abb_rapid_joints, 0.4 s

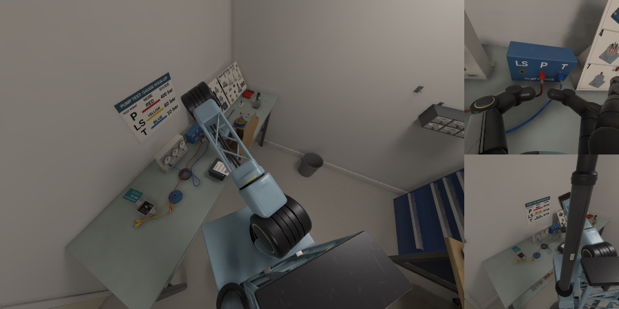R joints -13 68 -24 99 -39 -59 111, 905 55 88, 75 42 -51, 55 -82 14, 19, tips 0 -23 158, 30 125 157, 0 20 160, -30 125 157. Torso joints 694. Base. Camera 9 175 987, 56 -23 -80, -38 -93 0
MoveAbsJ [-13.2,68.1,-23.9,99.2,-38.7,-58.6,111.4], vmax, fine, tool0;
g_MoveTo 19.4;
Set_thumb [0.0,-22.6,158.0];
Set_index [30.3,124.5,157.0];
Set_middle [0.0,20.1,160.1];
Set_ring [-30.3,124.6,156.7];
Set_torso [694.4];
Set_base [0.0,0.0,0.0];

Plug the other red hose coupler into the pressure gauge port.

MoveAbsJ [-18.9,59.7,-28.0,107.9,-57.1,-49.2,117.4], vmax, fine, tool0;
g_MoveTo 20.2;
Set_thumb [0.0,-23.3,158.1];
Set_index [30.3,124.0,157.6];
Set_middle [0.0,20.3,160.0];
Set_ring [-30.3,124.7,156.6];
Set_base [-0.1,0.0,0.0];
